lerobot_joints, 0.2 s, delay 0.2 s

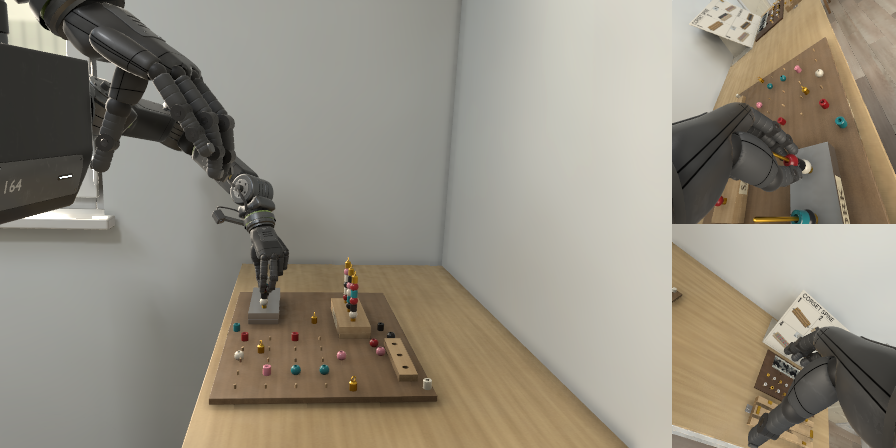R joints 141 81 -117 128 -96 79 -133, 434 -308 378, 0 0 -100, 100 0 0, 81, tips 13 -10 103, 18 89 104, 3 90 105, -11 90 102, -24 88 86. L joints 44 85 -74 120 -91 31 150, 384 285 84, 1 0 -100, -57 82 0, 12, tips 12 -25 105, 20 -48 106, 6 -51 106, -8 -33 51, -18 -33 47. Torso joints 812. Base. Camera 608 -711 416, -8 98 -20, 100 9 3
{"right_j1.pos": 141.5, "right_j2.pos": 80.7, "right_j3.pos": -116.8, "right_j4.pos": 127.6, "right_j5.pos": -95.8, "right_j6.pos": 78.7, "right_j7.pos": -133.1, "right_grip.pos": 100, "right_thumb_x.pos": 12.5, "right_thumb_y.pos": -10.4, "right_thumb_z.pos": 103.3, "right_index_x.pos": 17.7, "right_index_y.pos": 89.0, "right_index_z.pos": 104.3, "right_middle_x.pos": 3.3, "right_middle_y.pos": 89.6, "right_middle_z.pos": 105.3, "right_ring_x.pos": -10.5, "right_ring_y.pos": 89.9, "right_ring_z.pos": 102.2, "right_little_x.pos": -23.7, "right_little_y.pos": 87.9, "right_little_z.pos": 85.8, "left_j1.pos": 43.8, "left_j2.pos": 84.9, "left_j3.pos": -74.3, "left_j4.pos": 119.7, "left_j5.pos": -90.7, "left_j6.pos": 31.2, "left_j7.pos": 150.3, "left_grip.pos": 15, "left_thumb_x.pos": 12.2, "left_thumb_y.pos": -24.8, "left_thumb_z.pos": 105.0, "left_index_x.pos": 20.2, "left_index_y.pos": -48.4, "left_index_z.pos": 106.0, "left_middle_x.pos": 5.6, "left_middle_y.pos": -50.7, "left_middle_z.pos": 106.0, "left_ring_x.pos": -8.1, "left_ring_y.pos": -33.5, "left_ring_z.pos": 51.4, "left_little_x.pos": -18.0, "left_little_y.pos": -33.1, "left_little_z.pos": 46.6, "t1.pos": 812.3, "forward.pos": 0.0, "left.pos": 0.0, "turn_left.pos": 0.0}

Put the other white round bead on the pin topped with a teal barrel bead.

{"right_j1.pos": 141.5, "right_j2.pos": 80.7, "right_j3.pos": -116.8, "right_j4.pos": 127.6, "right_j5.pos": -95.8, "right_j6.pos": 78.7, "right_j7.pos": -133.1, "right_grip.pos": 100, "right_thumb_x.pos": 12.5, "right_thumb_y.pos": -10.3, "right_thumb_z.pos": 103.3, "right_index_x.pos": 17.8, "right_index_y.pos": 89.0, "right_index_z.pos": 104.3, "right_middle_x.pos": 3.3, "right_middle_y.pos": 89.6, "right_middle_z.pos": 105.3, "right_ring_x.pos": -10.6, "right_ring_y.pos": 89.9, "right_ring_z.pos": 102.2, "right_little_x.pos": -23.7, "right_little_y.pos": 87.8, "right_little_z.pos": 85.8, "left_j1.pos": 43.8, "left_j2.pos": 84.8, "left_j3.pos": -74.3, "left_j4.pos": 119.7, "left_j5.pos": -90.8, "left_j6.pos": 31.1, "left_j7.pos": 150.3, "left_grip.pos": 29, "left_thumb_x.pos": 12.1, "left_thumb_y.pos": -21.4, "left_thumb_z.pos": 104.0, "left_index_x.pos": 20.2, "left_index_y.pos": -56.0, "left_index_z.pos": 105.5, "left_middle_x.pos": 5.6, "left_middle_y.pos": -56.9, "left_middle_z.pos": 106.0, "left_ring_x.pos": -8.0, "left_ring_y.pos": -33.4, "left_ring_z.pos": 52.8, "left_little_x.pos": -18.0, "left_little_y.pos": -33.1, "left_little_z.pos": 47.6, "t1.pos": 812.3, "forward.pos": -0.1, "left.pos": 0.1, "turn_left.pos": 0.0}
